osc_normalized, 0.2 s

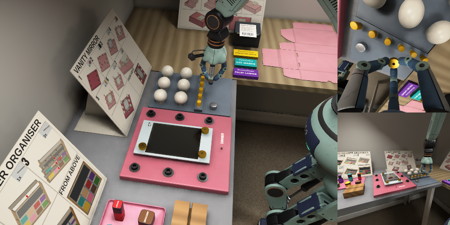R 409 -203 73, 0 -1 -100, -6 -100 1, 20, tips 0 -19 147, 16 10 147, -13 8 146. Base. Camera 407 822 841, 12 -72 -68, -99 -17 1

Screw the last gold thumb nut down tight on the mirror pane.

[0.088, 0.125, 0.061, 0.001, 0.016, 0.569, 0.93, 0.000, 0.018, -0.011, -0.021, -0.012, -0.010, 0.014, -0.007, -0.012, 0.000, 0.000, 0.000]
